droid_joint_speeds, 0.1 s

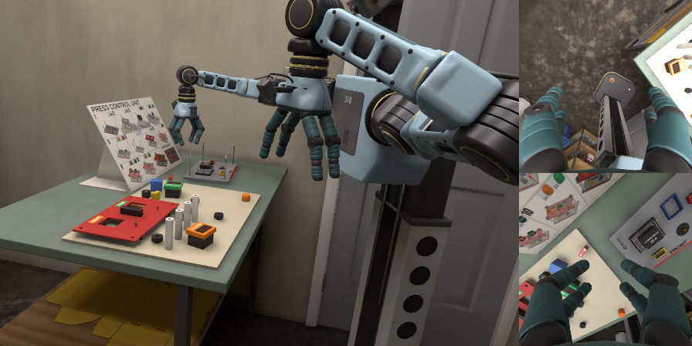R joints 81 63 -73 77 -95 99 -22, 515 -425 958, -2 1 -100, -82 -57 1, 42, tips 19 -29 131, 19 29 131, -19 29 131, -19 -29 131. L joints 130 85 -96 133 -63 112 -9, 301 300 1092, 0 0 -100, 48 -88 0, 112, tips 19 66 131, 19 -66 131, -19 -66 131, -19 66 131. Torso joints 669. Base. Camera 455 878 1237, -15 -95 -28, -99 13 9

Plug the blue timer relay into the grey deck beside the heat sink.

[0.03, -0.51, -0.06, -0.31, -0.11, -0.09, -1.06, 0.63, 0.000, 0.000, 0.000, 0.000, 0.000, 0.000, 0.000, 0.000, 0.000, 0.000, 0.000, 0.000, 0.00, 0.00, 0.00, 0.00, 0.00, 0.00, 0.00, 0.00, 0.000, 0.000, 0.000, 0.000, 0.000, 0.000, 0.000, 0.000, 0.000, 0.000, 0.000, 0.000, 0.000, 0.000, 0.000, 0.00]
